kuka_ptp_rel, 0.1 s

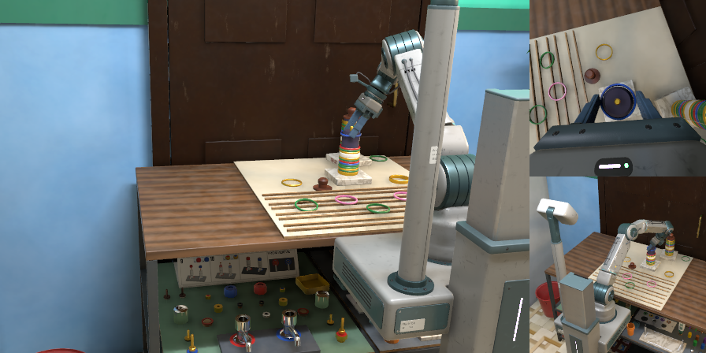R joints -2 46 -26 68 49 79 67, 693 -19 172, 8 50 -86, 99 -16 0, 65. Torso joints 444. Base. Camera -997 682 599, 92 -23 -31, -23 -97 3

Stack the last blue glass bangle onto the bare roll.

PTP_REL {A1 0.07, A2 0.54, A3 0.31, A4 0.72, A5 0.26, A6 -1.05, A7 -0.76}
GRIP(57.2)
